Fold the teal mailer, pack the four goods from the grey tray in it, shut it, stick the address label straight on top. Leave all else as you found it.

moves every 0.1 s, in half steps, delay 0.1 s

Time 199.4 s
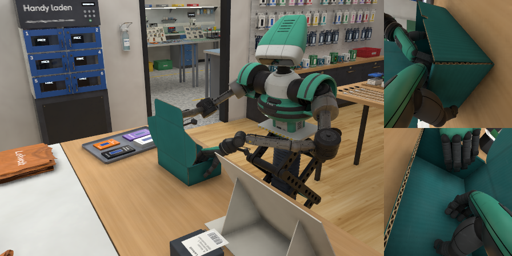C520 R487670595500600500524500403050t516514624i520579625m504579625r488580621l473582609e520631688 L510665561450579465558500418029t514475624i521430625m504431625r487431621l472431609e627624537

R500522500t500506500i501497500 L498490499t501505500i500496500m500495500r500495501l500493500
R497502495t500504500m500499500 L500462500r500494501
R496478493i500498500 L500432500
R497454495t499502500i500499500m500501500 L503416503
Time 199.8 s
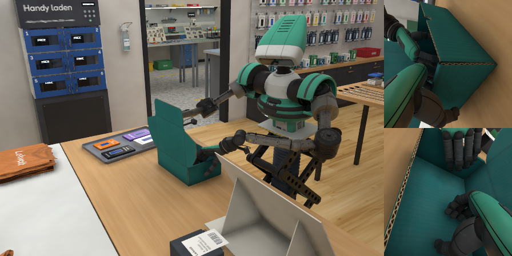C520 R486670594501600500525500403046t516517624i521577625m504578625r488580621l473582609e520631687 L510660561450579465558500418038t515480624i521427625m504426625r487426622l473424609e628621536

R502430499t499497501i500503501m500503501r500503501l500502500 L507408504t500505500i500495500m500495500r500495500l500495500
R503416505t499486502i500511502m500513502r500510501l500507499 L510408506t500511500i500489500m500490500r500490500l500491500
R504400509t500476501i500521501m500523501r500523501l499518495e481460505 L525412500504498499500t500515500i500485500m500485500r500486500l500489500e511462487
R504384514500498500500t500476498i500521499m500524499r500520500l499519493 L551420489509492496500t500517500i500483500m500483500r500484499l500488498e537460482
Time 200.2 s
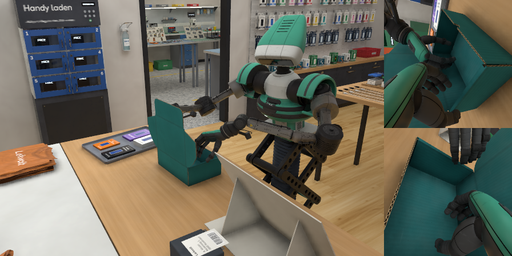C520 R486658594501600499525499403055t515513625i521582626m504583626r488584622l473585609e518627687 L511644561450579465558500418049t515485624i521421625m504421625r487420622l473418609e627617534

R503382536500492500500t500484497 L582440472514484492500t500517500i500483500m500483500r501485499l500488496e569464480
R502398572500488500500i500508498r500506499 L603468461522478488500t500517499i500487500m500484500r501486500l500488495
R495430607499484498500 L616494453527474485500l500490495
R490458629499482498500 L617508451528472482500i500496499r500494500l499494497
